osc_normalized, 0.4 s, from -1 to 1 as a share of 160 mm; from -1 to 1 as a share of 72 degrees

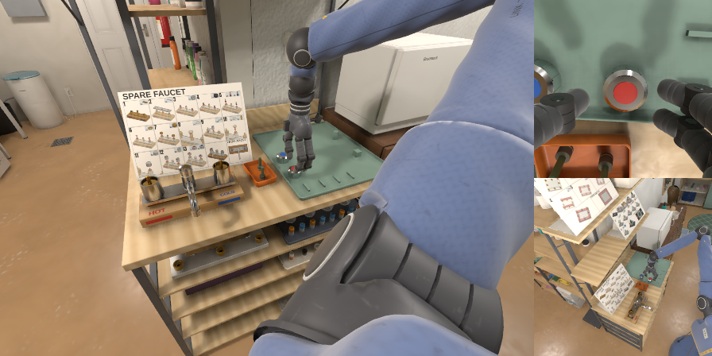R 405 -708 65, 1 0 -100, -83 56 0, 60, tips 0 -42 176, 15 40 178, -15 40 178. Base. Head -56 37. Camera 100 -80 520, 44 -66 -61, -83 -56 0

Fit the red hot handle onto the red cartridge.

[-0.010, 0.001, -0.218, 0.000, 0.000, 0.000, 0.20, 0.000, 0.000, 0.000, 0.000, 0.000, 0.000, 0.000, 0.000, 0.000, 0.000, 0.000, 0.000, 0.000, 0.000]
